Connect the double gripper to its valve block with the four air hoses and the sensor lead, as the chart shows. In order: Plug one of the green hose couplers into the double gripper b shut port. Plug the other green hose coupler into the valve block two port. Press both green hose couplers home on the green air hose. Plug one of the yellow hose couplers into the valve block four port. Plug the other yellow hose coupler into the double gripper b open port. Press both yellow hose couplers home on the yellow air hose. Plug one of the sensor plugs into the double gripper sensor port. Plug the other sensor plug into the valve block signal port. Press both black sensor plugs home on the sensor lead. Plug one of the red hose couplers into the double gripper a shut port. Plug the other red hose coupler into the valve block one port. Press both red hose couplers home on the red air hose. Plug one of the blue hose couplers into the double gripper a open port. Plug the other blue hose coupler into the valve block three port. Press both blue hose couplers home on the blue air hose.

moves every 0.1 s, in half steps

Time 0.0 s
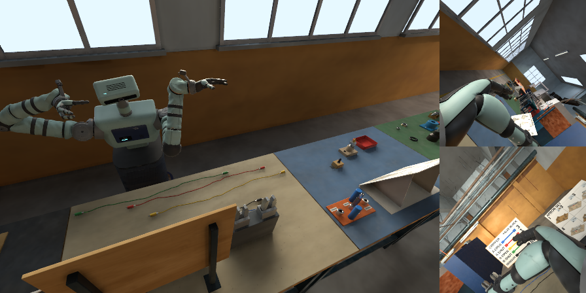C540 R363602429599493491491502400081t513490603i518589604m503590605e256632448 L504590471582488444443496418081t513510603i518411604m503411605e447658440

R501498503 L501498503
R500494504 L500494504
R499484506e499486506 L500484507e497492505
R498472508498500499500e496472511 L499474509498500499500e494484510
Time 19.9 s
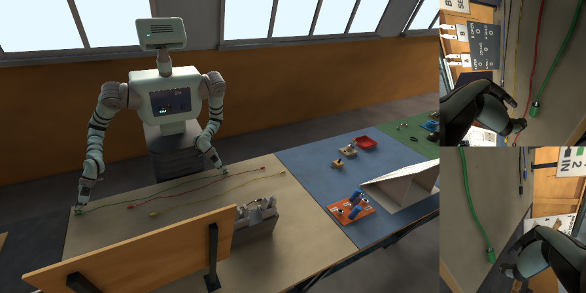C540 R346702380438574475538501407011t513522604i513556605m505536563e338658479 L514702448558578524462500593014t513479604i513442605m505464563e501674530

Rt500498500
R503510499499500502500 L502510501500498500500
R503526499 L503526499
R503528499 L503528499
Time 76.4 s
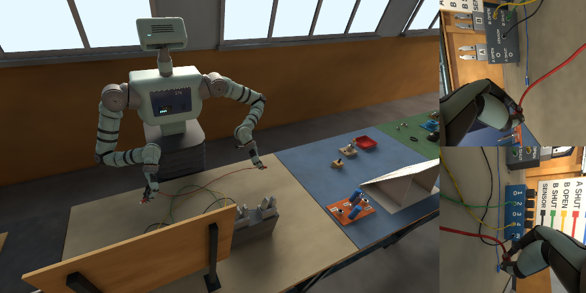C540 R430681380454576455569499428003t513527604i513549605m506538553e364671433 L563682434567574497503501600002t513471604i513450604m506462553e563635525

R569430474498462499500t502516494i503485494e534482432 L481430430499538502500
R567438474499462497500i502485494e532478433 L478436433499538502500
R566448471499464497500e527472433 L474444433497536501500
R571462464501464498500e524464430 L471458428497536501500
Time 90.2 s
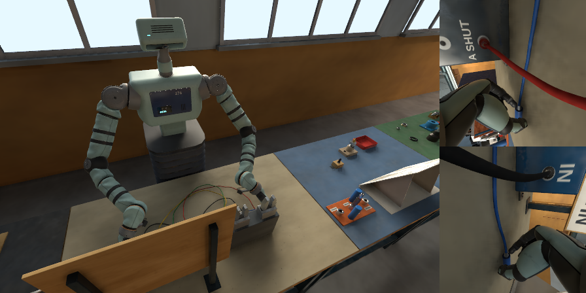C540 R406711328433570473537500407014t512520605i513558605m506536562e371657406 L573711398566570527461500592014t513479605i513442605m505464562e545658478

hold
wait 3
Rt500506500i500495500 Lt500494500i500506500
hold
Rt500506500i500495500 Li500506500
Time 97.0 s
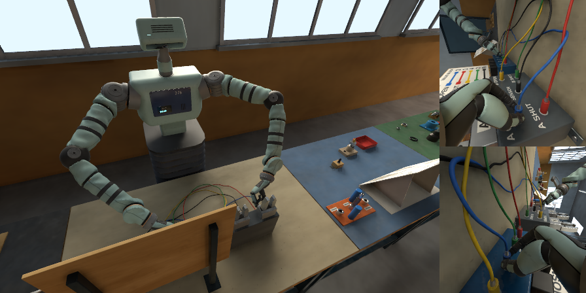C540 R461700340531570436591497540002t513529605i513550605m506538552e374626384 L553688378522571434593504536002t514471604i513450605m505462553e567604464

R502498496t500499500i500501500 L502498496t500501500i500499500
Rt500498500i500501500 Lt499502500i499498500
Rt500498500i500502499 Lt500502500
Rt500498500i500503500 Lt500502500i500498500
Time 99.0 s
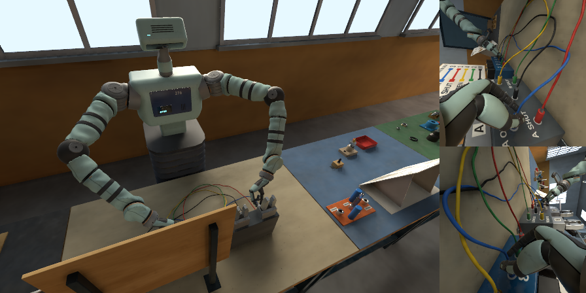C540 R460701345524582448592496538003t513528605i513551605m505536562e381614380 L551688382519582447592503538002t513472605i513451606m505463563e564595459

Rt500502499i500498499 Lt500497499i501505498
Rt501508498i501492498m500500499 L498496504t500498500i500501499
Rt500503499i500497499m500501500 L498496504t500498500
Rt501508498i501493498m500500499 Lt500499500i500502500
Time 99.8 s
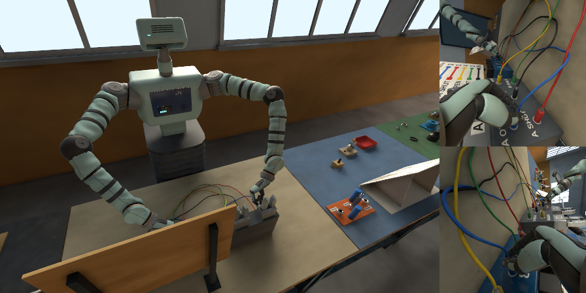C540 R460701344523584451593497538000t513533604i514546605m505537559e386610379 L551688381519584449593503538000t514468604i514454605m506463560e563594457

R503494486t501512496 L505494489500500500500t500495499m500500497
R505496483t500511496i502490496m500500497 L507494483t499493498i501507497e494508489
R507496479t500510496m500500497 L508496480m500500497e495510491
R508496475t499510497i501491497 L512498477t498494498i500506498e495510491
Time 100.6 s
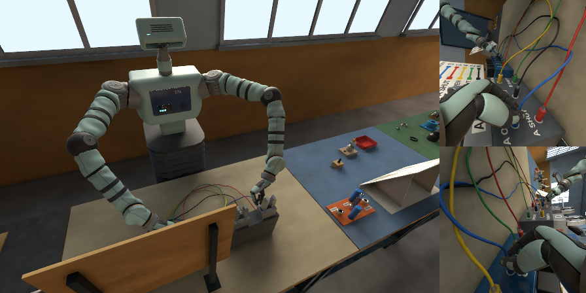C540 R460700343523584451592497538000t517532604i515545605m505538553e391609379 L551688380518584449593503537000t517468604i516455606m506463555e562596455

Rt498513496i501489496 Lt496494498i499506498
R507498477t498514495i501487495 L511498479t496495498i499505498
R503500486t497508497i500492497m500499502 L508498486t496498499i499501499m500500502
R500500496t496497499i498503499m500500505 L505498493t496505500i499493500m500500505
R497500503t496489500i497511500m500499509 L501498503t496510500i498489500m500501508
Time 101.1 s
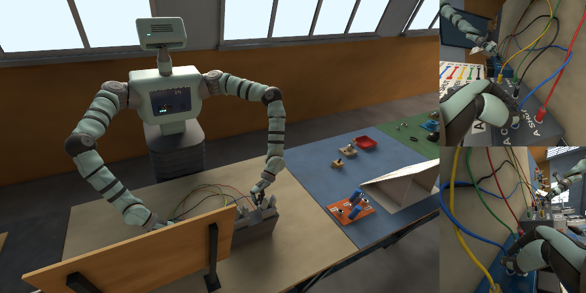C540 R460700343523584451593497538000t517532604i516546605m505537554e388609379 L551688380518584449593503537000t516469604i515454605m506463555e563596456

R496498509t496487500i497512500 L498498510t497511500i498488500
R495496511t496488501i497512501 L495498513t497509500i498490500
R493492512t499495500i499506500 L495492513t499503500i499496500
R493486512t500499500i500501500 L495486511i499500500
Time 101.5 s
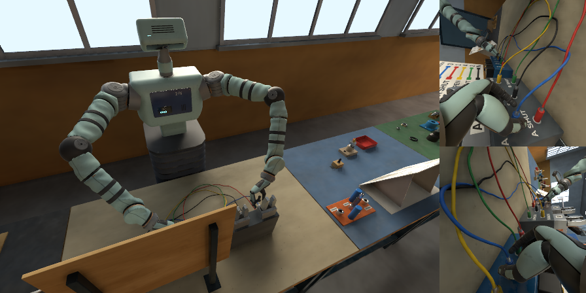C540 R460700344522584450593498537016t512520605i512559605m505537562e384610379 L551688381519584449593503538016t512480604i513440605m506464562e564595459

R495482511 L494482508i500502500
R495472513t500501500 L493472512
R491458516i500499500 L493460517
R480444533 L489454526
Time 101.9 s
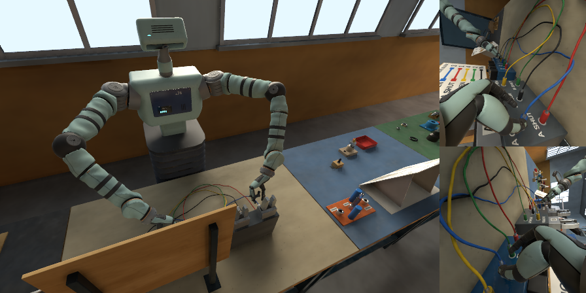C540 R458695346522584450593498537014t513520604i513558605m505537562e379607379 L550682384519584449592503538014t512480605i513442605m506464562e566590462

R461436547 L488454540
R435446532 L497460549
R415460508 L511470552
R407468494 L527484550
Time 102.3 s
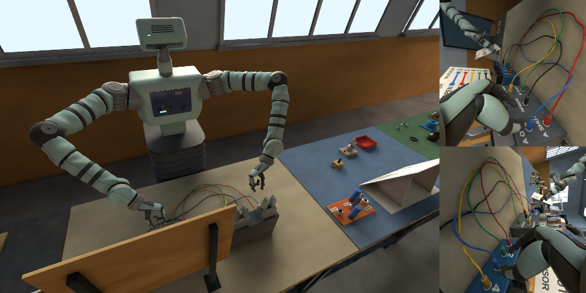C540 R445683352522583450593498537014t513521604i513558605m505537562e363598383 L550674394519584448592502538014t512480605i513442605m506464562e569583472

R407472490 L539494546
R406472487 L546498547e512500544
R406470487 L544496546e513508547
R405470489e470456526 L543496548e511506546
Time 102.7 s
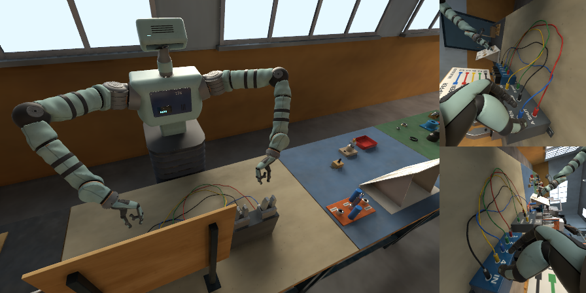C540 R427678350523583450593497538014t513521604i513558605m505537562e355584388 L558674403519584449592503538014t512480605i513442605m506464562e571582482

R411472490e462472530 L540494545e509506542
R442482494 L523496529e505504526
Le502506505
R496498498
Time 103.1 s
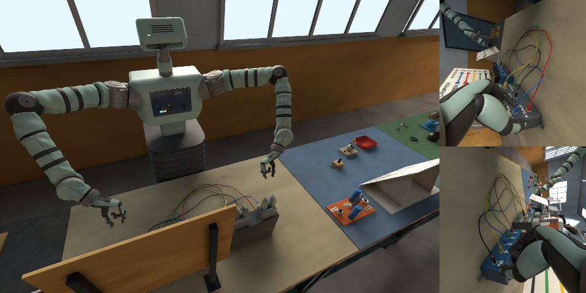C540 R412673348523584450593497538014t513521604i513558605m505537562e350580393 L565673410519584449593503538014t512480605i513442605m506464562e573583489

hold
hold
hold
R496496505 L498494506
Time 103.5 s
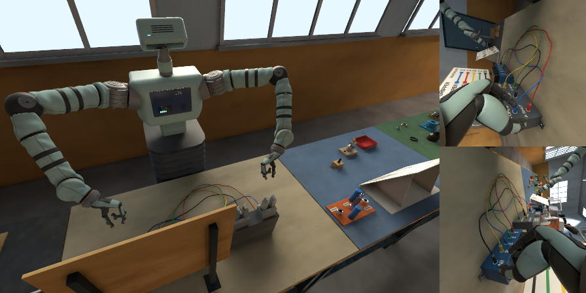C540 R413673347523584450593497538014t513521604i513558605m505537562e350580393 L565674410519584449593503538014t512480605i513442605m506464562e573583489

L498494504
hold
hold
hold
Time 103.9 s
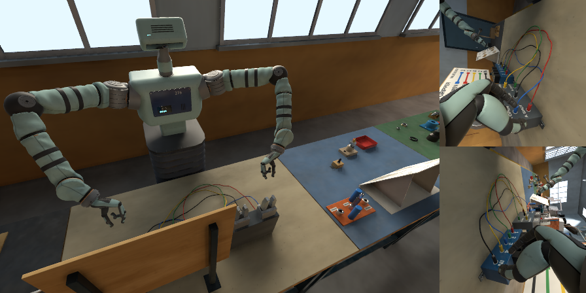C540 R412673348523584450593497538014t513521604i513558605m505537562e350580393 L565673410519584449593503538014t512480605i513442605m506464562e573583489

hold
hold
hold
hold
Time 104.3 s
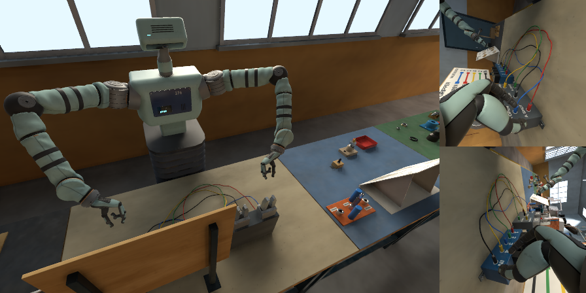C540 R412673348522584450593497538014t513521604i513558605m505537562e350580393 L565673410519584449593503538014t512480605i513442605m506464562e573583489

hold
hold
hold
hold
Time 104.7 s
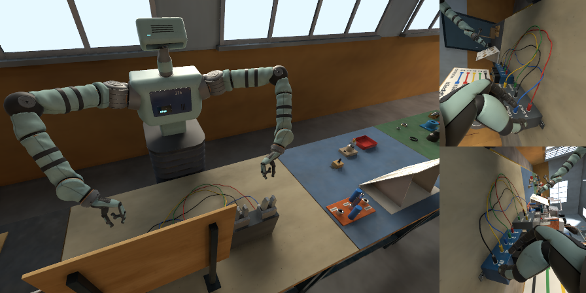C540 R412673348522584450593497538014t513521604i513558605m505537562e350580393 L565673410519584449593503538014t512480605i513442605m506464562e573583489

done
